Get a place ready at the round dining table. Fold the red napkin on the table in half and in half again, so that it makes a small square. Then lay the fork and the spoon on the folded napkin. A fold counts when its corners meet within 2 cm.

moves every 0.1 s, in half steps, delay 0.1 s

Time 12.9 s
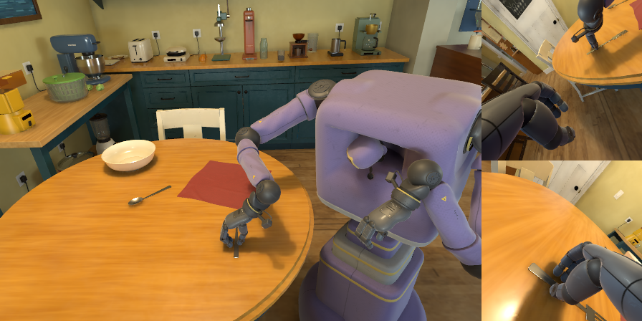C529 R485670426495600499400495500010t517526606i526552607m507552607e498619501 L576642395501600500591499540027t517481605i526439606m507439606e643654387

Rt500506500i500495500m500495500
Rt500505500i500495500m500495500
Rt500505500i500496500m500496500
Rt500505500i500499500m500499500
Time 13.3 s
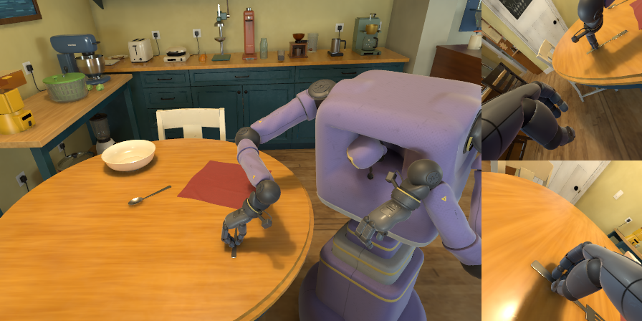C529 R484670426495600499400495500000t517531606i526546607m507546607e498619502 L576642395501600500591499540027t517481605i526439606m507439606e643654387

Rt501515495i500491496m500495498
Rt503526487i500483490m500491495
Rt505533479i500477484m500487492
Ri500478485
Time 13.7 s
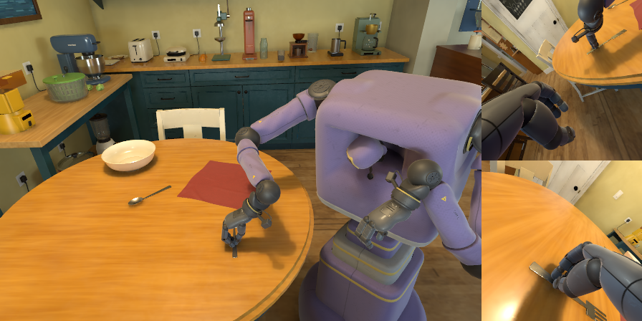C529 R484670426495600500400495500000t516535605i526545606m507545606e498619502 L576642395501600500591499540027t517481605i526439606m507439606e643654387

Rm500488493
hold
R503502500
hold
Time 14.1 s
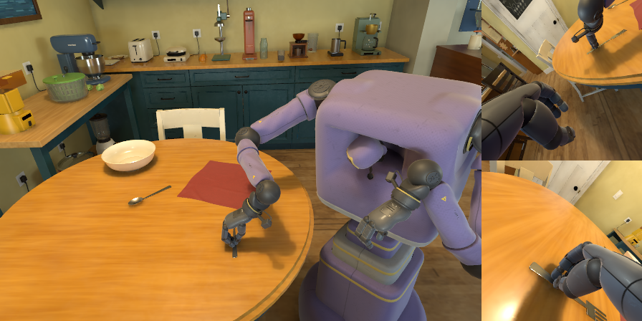C529 R484670426494600500400494500000t516536605i526545606m507545606e498619501 L576642395501600500591500540027t517481605i526439606m507439606e643654387

hold
R502474499
R501450494500498500500
R491444476500484500500
R485460456502466499500
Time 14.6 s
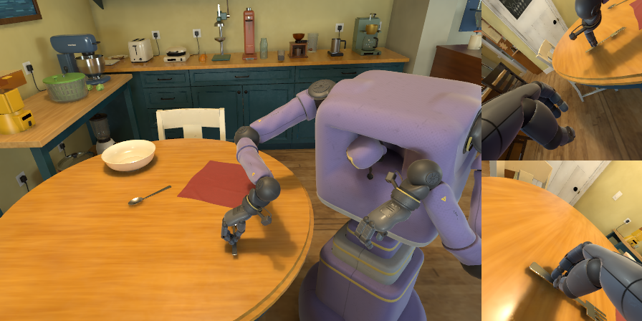C529 R484664425494600500400494498000t516536605i526545606m507545606e497616501 L576642395501600500591499540027t517481605i526439606m507439606e643654387

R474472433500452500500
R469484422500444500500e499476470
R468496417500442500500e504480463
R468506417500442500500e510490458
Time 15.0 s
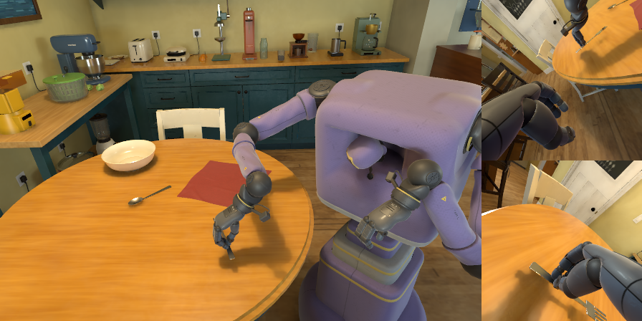C529 R478660410495600499407495463000t516536605i526545606m507545606e497611495 L576642395501600500591499540027t517481605i526439606m507439606e643654387

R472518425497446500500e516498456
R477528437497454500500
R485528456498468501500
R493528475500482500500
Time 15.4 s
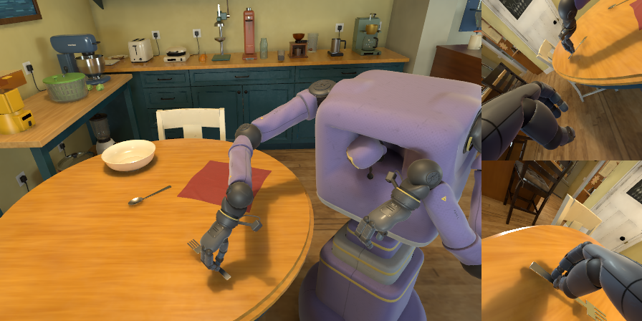C529 R472664395496600497427495432000t516536605i526545606m507545606e501611486 L576642395501600500591500540027t517481605i526439606m507439606e643654387

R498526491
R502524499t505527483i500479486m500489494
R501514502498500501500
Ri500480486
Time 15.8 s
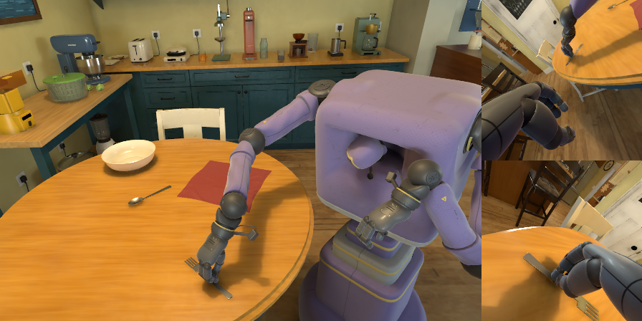C529 R471670392497600497430495428000t517541603i526542605m507542605e502613484 L576642395501600500591499540027t517481605i526439606m507439606e643654387

R503500503
hold
Rt505526484i500481487
Rt503516491i500489492m500497497
R503498503t500494500i500507500m500511501
Rt499478502i500519502m500519502
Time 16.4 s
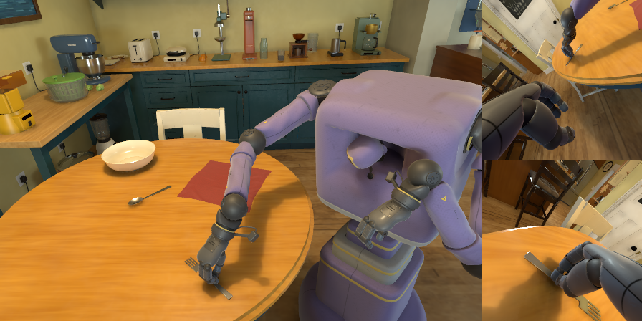C529 R471670392496600496430495428000t517539603i526544605m507544605e502613485 L576642395501600500591499540027t517481605i526439606m507439606e643654387

R501496502t499477502i500519502m500516502
R501488502t499482502i500516502m500514502
R501478502t500492500i500508500m500507500
R504462505i500503500
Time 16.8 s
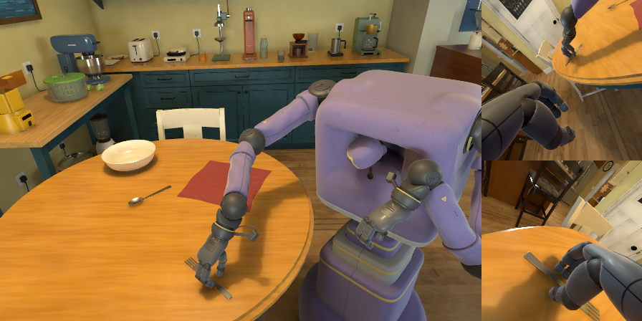C529 R471668392496600496430495428029t516518605i526562607m507562607e502613485 L576642395501600500591499540027t517481605i526439606m507439606e643654387

R506452513500498500500
R511454545502492499500t501501501i500499500m500499500
R521466579505486496500t501501501e463482582
R527472602505484496500e466482603
